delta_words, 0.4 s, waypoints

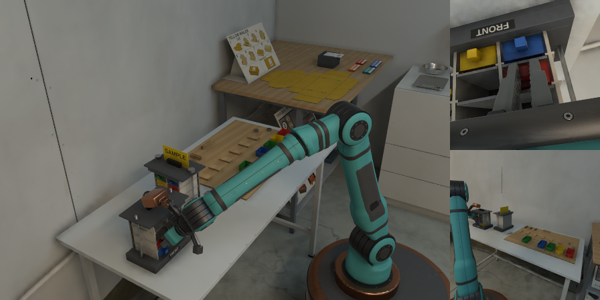R -219 957 1108, -55 76 34, -54 0 -84, 13. Base. Camera 1045, -1 48 88, 100 2 0

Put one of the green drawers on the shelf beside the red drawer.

R right 3 up 1 near 1 tipaway 0 open 17
